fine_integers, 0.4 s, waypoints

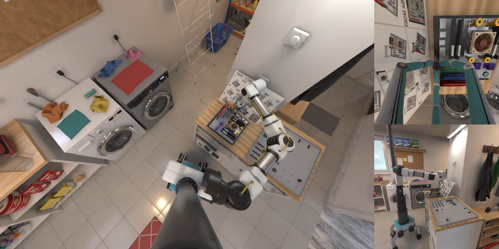R 673 -211 119, 0 0 -100, -64 77 1, 20, tips 0 -16 199, 12 9 199, -16 8 200. Base. Camera 38 13 1063, 33 14 -93, 37 -93 -1
67251,-21055,11856,10728,-29494,-69,2005,0,-1592,19903,1225,887,19917,-1643,790,20042,0,0,0

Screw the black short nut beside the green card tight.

67264,-21016,11811,11166,-29328,-82,2840,0,-1937,19905,1696,1094,19922,-1919,994,19948,8,4,0
